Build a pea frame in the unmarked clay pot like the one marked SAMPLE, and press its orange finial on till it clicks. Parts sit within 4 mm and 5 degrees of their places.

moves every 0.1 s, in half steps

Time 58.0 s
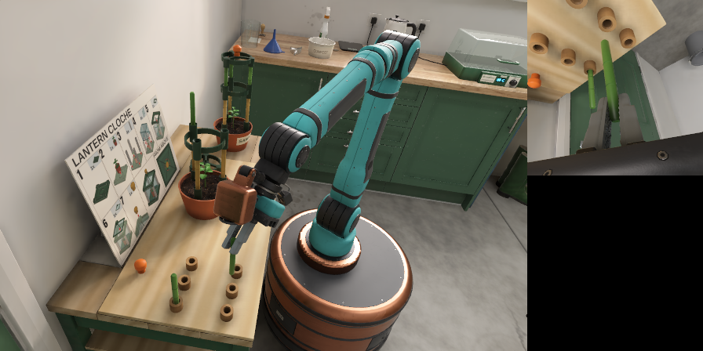C536 R495626365460577451577500436011

R462370581500520500500
R456374593501524502500
R453382603501524502500
R451386608500526500500
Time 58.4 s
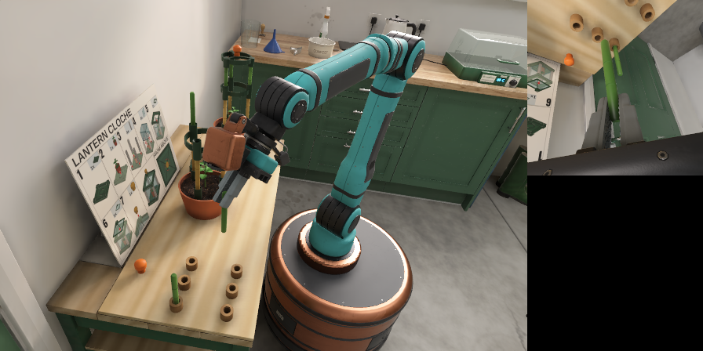C536 R489608378454577456569500428011

R449392615500526500500
R446396618500526500500
R444400621503526501500
R443406623503526501500
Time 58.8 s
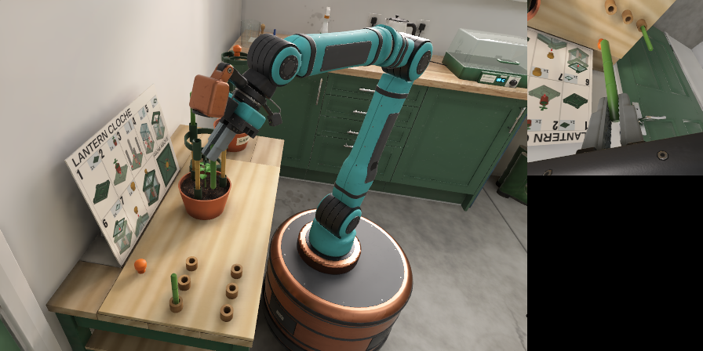C536 R480592396449577462559499419011

R441412624503526501500
R441416624501524502500
R447430616501520502500
R454448600501514502500
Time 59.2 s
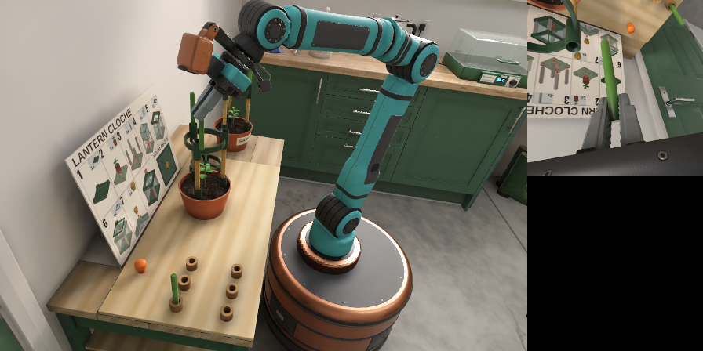C536 R471580414445577468549499413011

R468474572502510499500
R478494548
R490504525
hold
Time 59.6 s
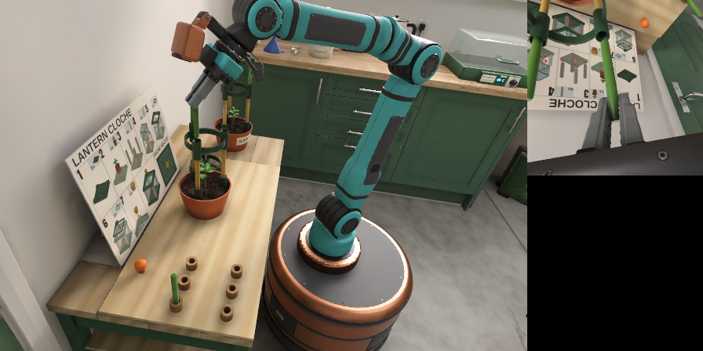C536 R467579422444578471546500411011

hold
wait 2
R504500499
R504504501499500503500
R504508501
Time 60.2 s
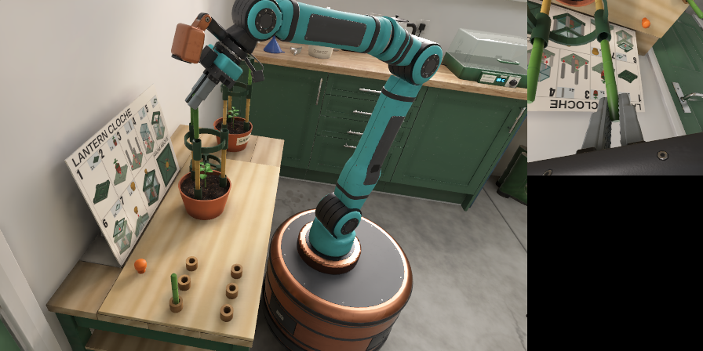C536 R467579422444578471546500411011

R504512501
R503514501
R503516501
R503514501
